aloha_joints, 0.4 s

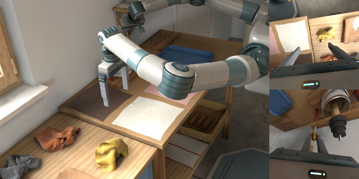R joints 109 -4 -109 58 -106 87 -84, 832 -13 231, 56 -39 -73, 58 81 0, 24. L joints 138 69 -126 95 107 -98 23, 529 533 227, 0 0 -100, 0 100 0, 128. Torso joints 599. Base. Camera -192 1446 990, 48 -69 -54, -85 -53 -7
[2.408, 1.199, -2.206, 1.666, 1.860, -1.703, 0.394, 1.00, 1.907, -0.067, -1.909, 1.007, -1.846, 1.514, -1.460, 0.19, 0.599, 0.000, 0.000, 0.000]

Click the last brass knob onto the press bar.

[2.408, 1.199, -2.206, 1.667, 1.860, -1.703, 0.394, 1.00, 1.899, -0.065, -1.914, 1.016, -1.851, 1.510, -1.450, 0.00, 0.599, 0.000, 0.000, 0.000]
